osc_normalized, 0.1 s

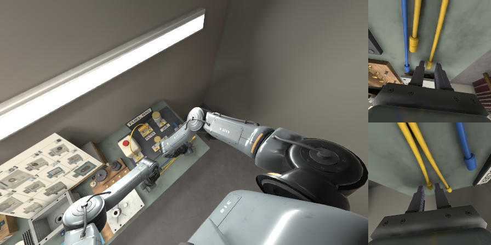R 323 -229 12, -12 -59 -80, 98 -20 0, 28. L 330 183 11, 1 48 -88, -100 2 0, 28. Base. Camera 205 -40 919, 31 -27 -91, -67 -75 0

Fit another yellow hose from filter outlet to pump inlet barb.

[-0.001, -0.003, -0.006, 0.000, 0.000, 0.000, 0.41, 0.000, 0.000, 0.000, 0.000, 0.000, 0.000, 0.41, 0.000, 0.000, 0.000]
